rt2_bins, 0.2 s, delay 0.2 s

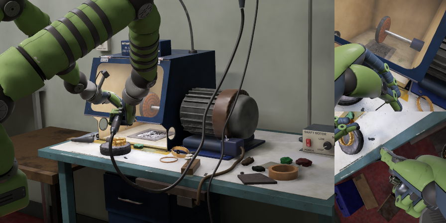R 628 -9 189, -28 91 -30, 49 -13 -86, 0, tips 73 113 91, 22 34 57, 5 35 55. L 819 22 156, 43 -56 -71, -79 -61 1, 12, tips 15 -24 147, 22 -45 144, 6 -58 144. Camera -623 -1242 565, 78 60 -20, 60 -80 -4

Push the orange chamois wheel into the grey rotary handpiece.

0 136 138 116 129 129 128 255 128 128 128 128 128 128 128 128 128 127 134 129 114 141 145 237 128 128 128 128 128 128 128 128 128
